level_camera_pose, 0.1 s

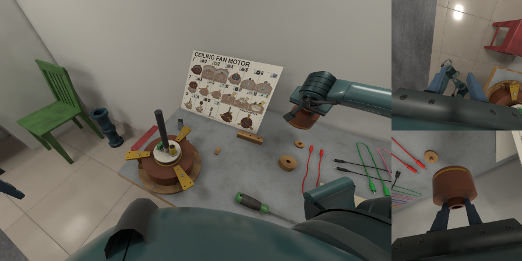R 423 342 447, 52 71 48, -67 0 74, 34. L -408 330 101, 0 100 0, 44 0 90, 46. Base. Head -18 46. Camera 513, 0 72 70, 100 0 0
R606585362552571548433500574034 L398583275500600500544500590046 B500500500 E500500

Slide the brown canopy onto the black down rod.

R592580361547571553425500566000
